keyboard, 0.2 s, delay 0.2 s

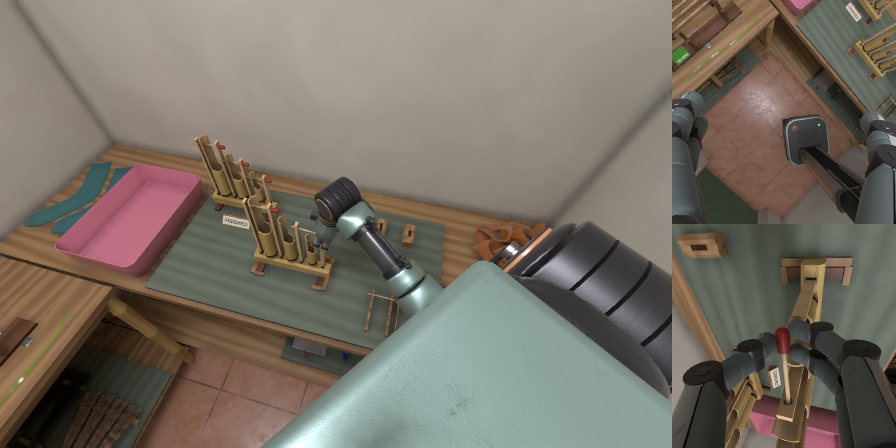R -32 653 478, -15 94 32, -27 27 -92, 8, tips 0 -14 146, 12 11 148, -12 11 148. L -519 157 -55, -9 90 43, 87 -14 47, 126, tips 0 75 145, 12 -74 147, -12 -74 147. Base. Head -38 52. Camera 877, 0 78 62, 100 0 0

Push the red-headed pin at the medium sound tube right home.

R> a1 r1 s1 k1 l2 x8
